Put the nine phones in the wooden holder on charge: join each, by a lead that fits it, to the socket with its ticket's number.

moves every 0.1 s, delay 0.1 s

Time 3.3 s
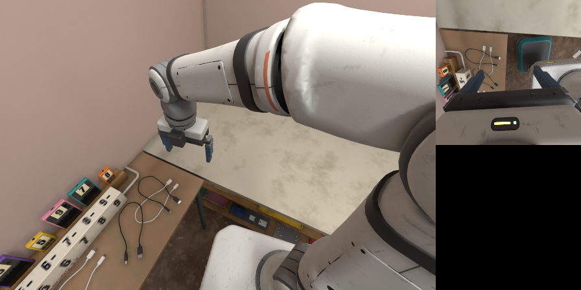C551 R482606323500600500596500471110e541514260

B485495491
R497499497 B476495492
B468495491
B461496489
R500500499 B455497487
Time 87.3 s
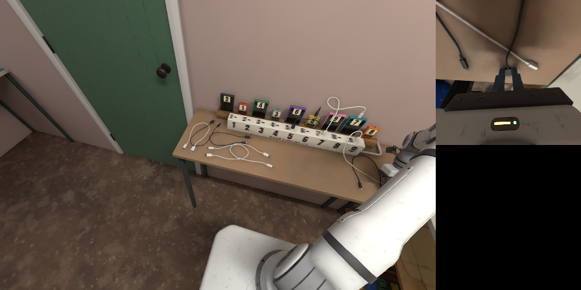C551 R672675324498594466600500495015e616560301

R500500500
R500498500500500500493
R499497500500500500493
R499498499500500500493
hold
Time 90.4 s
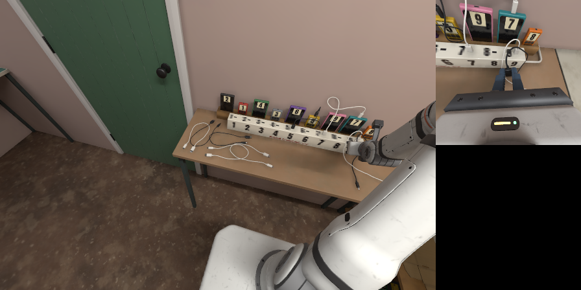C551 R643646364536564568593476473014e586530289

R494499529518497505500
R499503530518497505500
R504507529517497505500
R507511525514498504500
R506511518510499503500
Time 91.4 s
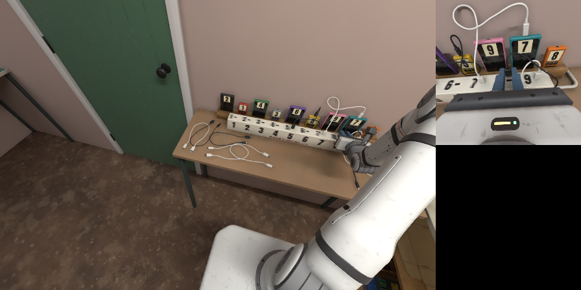C551 R643651384526534591596500473014e600546304

hold
hold
hold
hold
R500502499
R500504499
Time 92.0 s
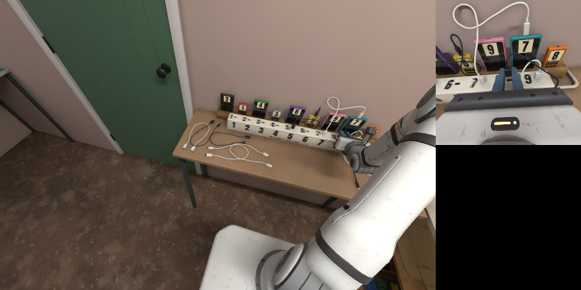C551 R642651384525534591596500473014e600546304

R500506500
R500506500
R500506500
R500506500
R500508499
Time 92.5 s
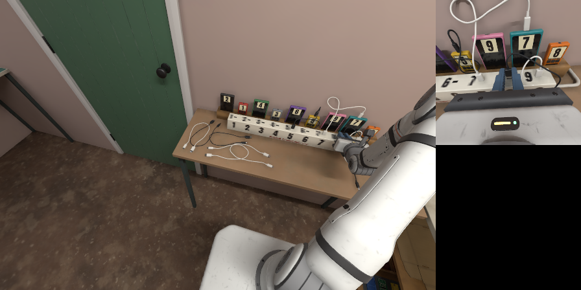C551 R642654384525534591596500473014e601548305

R500510499
R500510500
hold
R499506500
R499505500
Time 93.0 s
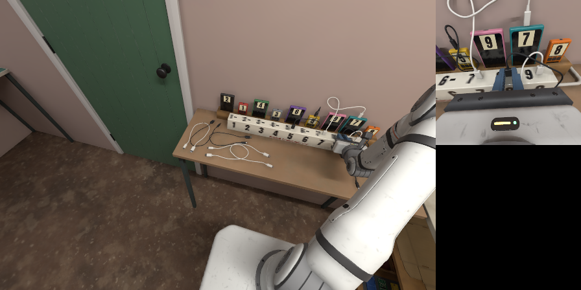C551 R643656385526532591596500473014e602551307

R499502500
R499499500
R499498500
hold
hold
R499498500500500500514
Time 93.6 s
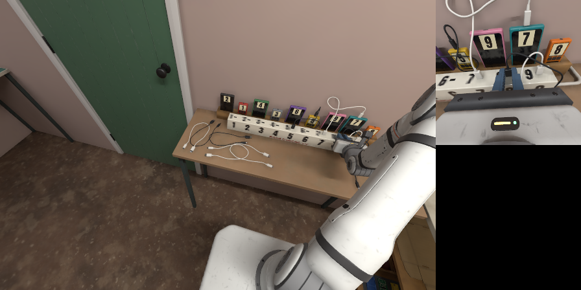C551 R642656384526534590596500473014e601550306

R499498500501500500510
hold
hold
hold
hold
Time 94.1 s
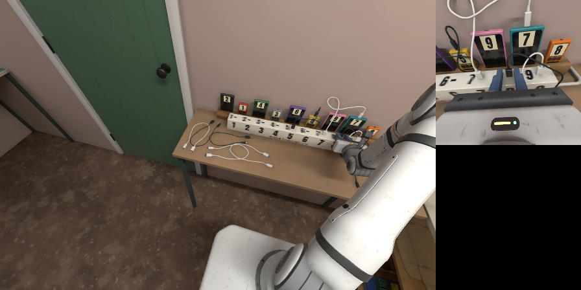C551 R642656384526534591596500473024e601550306

hold
hold
hold
R498495489499500500500
R495489478498500499500
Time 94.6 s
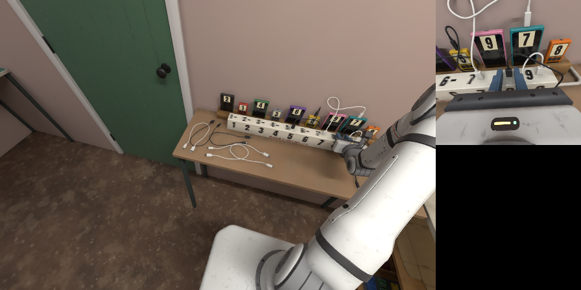C551 R642656384526534591596500473024e601550306

R492485469493499496500
R491485468487497492500
R497489469482496489500
R505495471481497488505
R512500476481496488500
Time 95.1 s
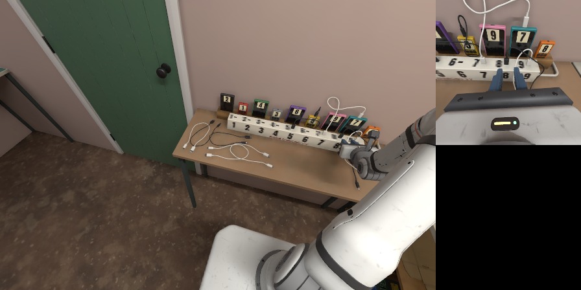C551 R640649369527548583596483478024e595537295

R516502479480496488500
R517503481480495488500
R516505482480495489497
R517506483480494490500
R517505484480494490500
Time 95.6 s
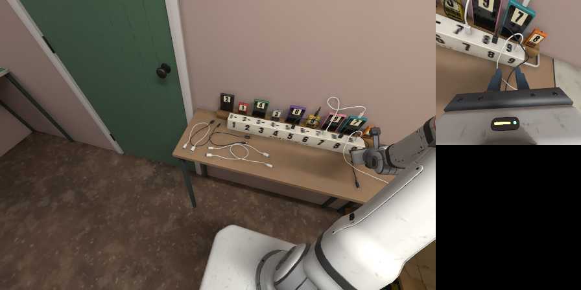C551 R648651358533568566591459497027e591532288

R517504484480493490500
R516505485480493491500
R517505485480493492500
R518505486480493492500
R518505486479493493500
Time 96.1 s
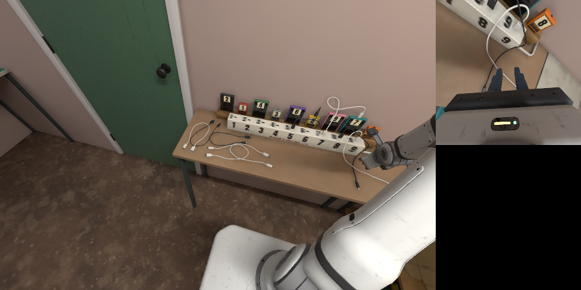C551 R657653350538581544582448525026e591531288

R517505486479493494500
R515504487481493495500
R513503489484494496500
R509502492488496497500
R506502495493498498500
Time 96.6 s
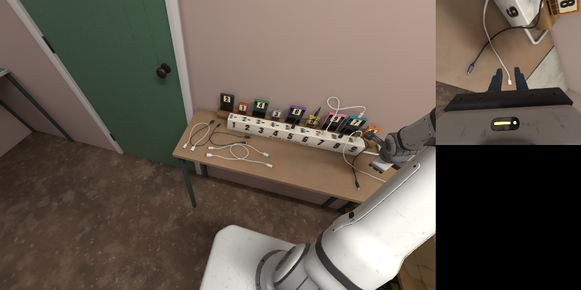C551 R664655344542588520572453551026e593534291

R503500498497499499500
hold
hold
hold
R506502495495500499500
R513504491490500499500
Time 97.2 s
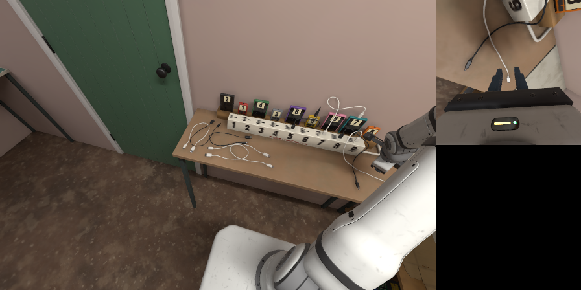C551 R665655343543589517571455554026e594535292

R518505489485500499500
R520506488482500499500
R519506488480500500500
R519507489480500501500
R518507489480500501500
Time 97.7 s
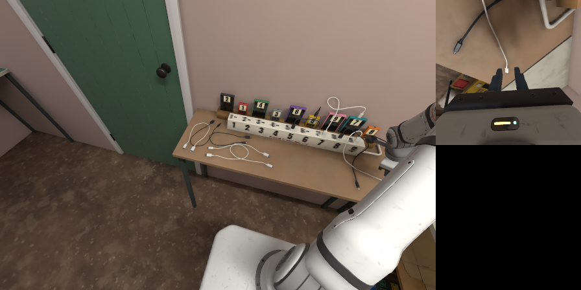C551 R674658338544589493570470565026e599541297

R517509489481501502500
R514511491482501503500
R511513493485501503500
R507511496489501502500
R503508498493500501500
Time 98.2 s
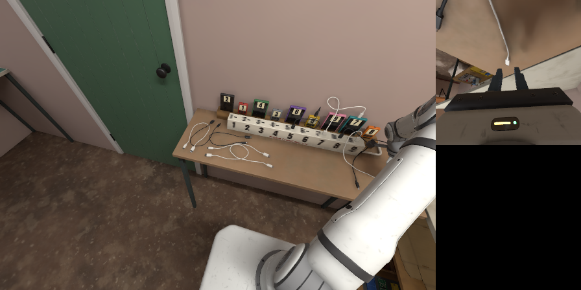C551 R682663333540585465572495570026e606554305

R501504500
hold
R500500500
hold
R500500499501501500497
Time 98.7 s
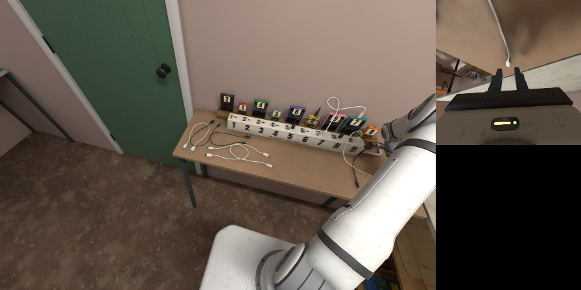C551 R683666333539583459572500570026e608557308

R503500496503503496500
R506502493505505492507
R507510491506506490500
R507518491506505490500
R505518493507503489500
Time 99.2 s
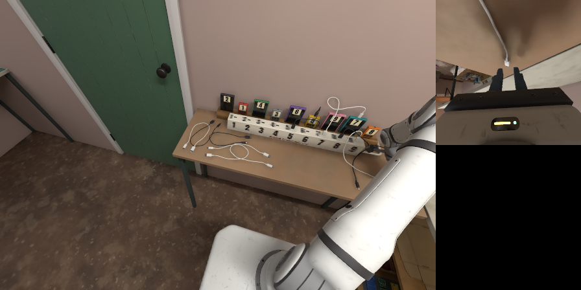C551 R685668330545581462576488564023e608557307

R502512497508501489500
R499505499506500493500
R499502500503500498500
hold
R500500500500500500488
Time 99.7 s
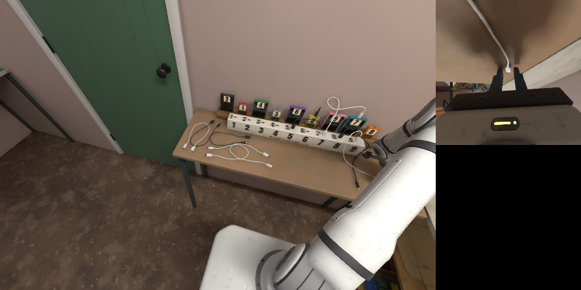C551 R686673329554578469575473561023e609557306

hold
hold
hold
hold
hold
R500500500499500501500
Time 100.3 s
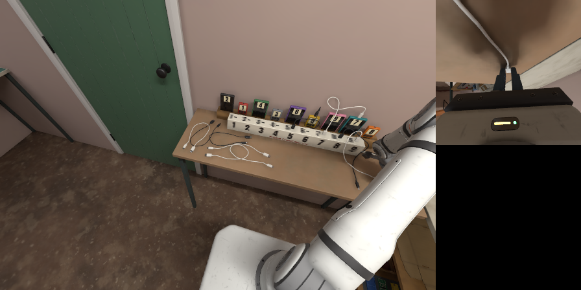C551 R686673329554578469574473561012e609557306

R501501500495500506500
R501503500491500511500
R502505501488500514500
R501506501489500514500
R501505501493500510500
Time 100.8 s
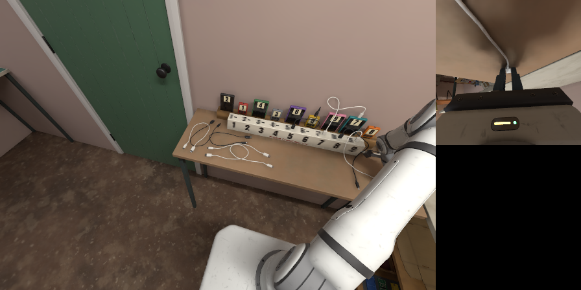C551 R686674329544580460577490563012e611562308

R500503500
R500501500
R500498500
hold
R500498500500500500494
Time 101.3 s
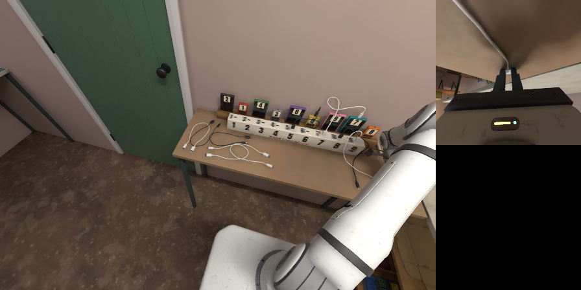C551 R686675329536581454577501563012e613565309

R500499500500500500494
R500500500500500500494
hold
hold
hold
R500491500506503495500
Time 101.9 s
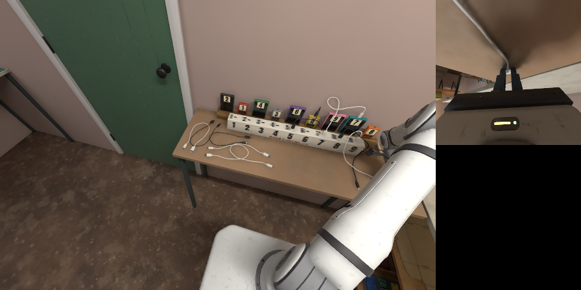C551 R686674329536581454577501563011e613565309

R500483500513506491500
R497477501521509488500
R494477503526510488500
R491479507529511489500
R489481508530512492500
